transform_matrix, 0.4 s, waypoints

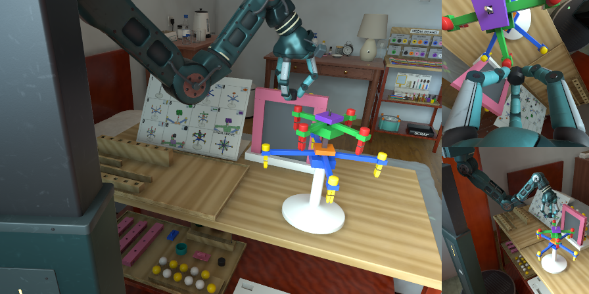R 320 -458 1108, 5 -8 -100, 1 100 -8, 25, tips 0 -20 151, 19 11 152, -18 10 151. Base. Camera -529 -294 1340, 91 1 -42, 3 -100 3
matrix: -0.999 0.007 0.053 0.320 0.003 0.997 -0.076 -0.458 -0.054 -0.076 -0.996 1.108; gripper: 0.025; thumb: 0.000 -0.020 0.151; index: 0.019 0.011 0.152; middle: -0.018 0.010 0.151
base: 0.000 0.000 0.000

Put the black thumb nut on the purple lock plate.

matrix: -0.994 0.098 0.041 0.276 0.094 0.991 -0.093 -0.523 -0.049 -0.089 -0.995 1.118; gripper: 0.010; thumb: 0.000 -0.006 0.145; index: 0.000 0.000 0.141; middle: 0.000 0.000 0.142
